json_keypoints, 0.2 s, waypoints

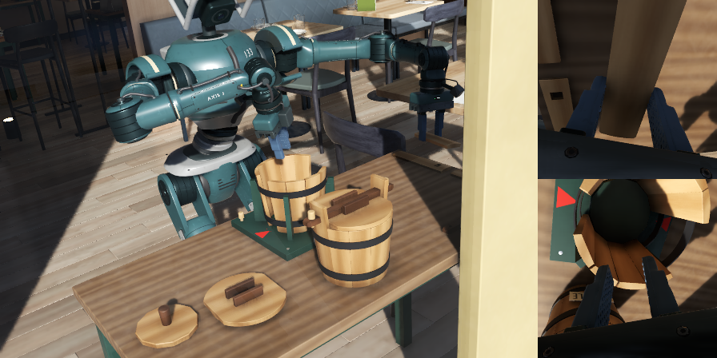R 416 -61 241, -11 26 -96, -46 84 28, 30. L 488 383 159, 5 -11 -99, -25 -96 9, 40. Base. Camera 1504 -810 756, -77 49 -41, 58 81 -11
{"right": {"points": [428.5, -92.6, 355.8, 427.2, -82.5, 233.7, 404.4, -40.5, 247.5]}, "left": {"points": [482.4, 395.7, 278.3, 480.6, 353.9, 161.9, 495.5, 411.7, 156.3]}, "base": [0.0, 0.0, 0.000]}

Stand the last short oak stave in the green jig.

{"right": {"points": [428.6, -75.7, 368.4, 418.6, -44.1, 250.4, 399.1, -4.5, 273.1]}, "left": {"points": [443.1, 358.0, 298.3, 448.6, 321.9, 183.5, 458.8, 340.1, 180.2]}, "base": [-0.1, 0.1, 0.000]}
